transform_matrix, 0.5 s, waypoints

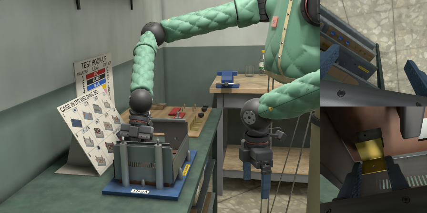R 771 142 90, 22 30 -93, -91 41 -8, 39. L 453 456 101, 0 0 -100, 0 100 0, 110. Base. Camera 871 1358 583, -16 -96 -24, -98 18 -4
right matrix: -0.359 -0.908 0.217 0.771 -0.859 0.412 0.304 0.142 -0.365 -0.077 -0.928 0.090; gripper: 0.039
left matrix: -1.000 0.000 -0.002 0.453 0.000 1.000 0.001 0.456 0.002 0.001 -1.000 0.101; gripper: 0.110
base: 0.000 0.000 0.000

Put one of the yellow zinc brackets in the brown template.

right matrix: -0.361 -0.906 0.220 0.771 -0.858 0.415 0.303 0.141 -0.366 -0.079 -0.927 0.076; gripper: 0.000
left matrix: -1.000 0.000 -0.002 0.453 0.000 1.000 0.001 0.457 0.002 0.001 -1.000 0.101
